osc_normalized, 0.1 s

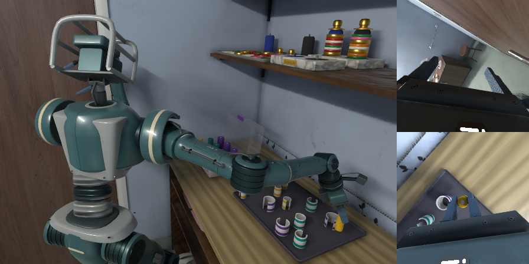R 152 -810 105, 6 -43 -90, -99 -13 0, 23. L 243 329 451, -49 75 -44, 45 -22 -87, 110. Base. Camera -659 -573 667, 88 30 -36, 32 -95 1

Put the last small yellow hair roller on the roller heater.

[0.041, 0.078, 0.112, -0.009, 0.009, 0.016, 0.65, 0.000, 0.000, 0.000, 0.000, 0.000, 0.000, -1.00, 0.000, 0.000, 0.000]
